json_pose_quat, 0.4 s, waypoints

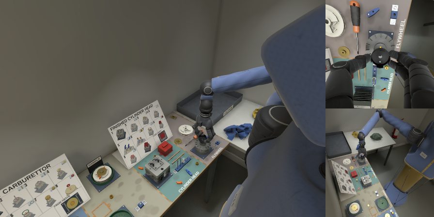R 337 -714 136, -1 0 -100, -93 36 1, 46, tips 0 -35 176, 15 34 178, -15 34 178. Camera 208 230 1042, 32 -74 -59, -93 -37 -3
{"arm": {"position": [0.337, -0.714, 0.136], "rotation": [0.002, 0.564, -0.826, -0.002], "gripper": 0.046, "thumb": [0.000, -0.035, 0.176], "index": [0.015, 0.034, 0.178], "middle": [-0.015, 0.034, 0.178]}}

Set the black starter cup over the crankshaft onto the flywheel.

{"arm": {"position": [0.334, -0.724, 0.121], "rotation": [0.005, 0.564, -0.826, -0.001], "gripper": 0.031, "thumb": [0.000, -0.027, 0.174], "index": [0.015, 0.026, 0.177], "middle": [-0.015, 0.027, 0.177]}}
